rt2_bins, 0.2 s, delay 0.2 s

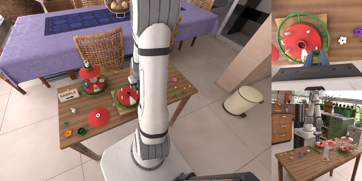R 412 -157 119, 0 0 -100, -12 -99 0, 22. Base. Head -31 52. Camera -12 112 740, 53 -32 -79, -51 -86 0

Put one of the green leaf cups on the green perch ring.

0 128 128 119 128 128 128 254 128 128 128 128 128
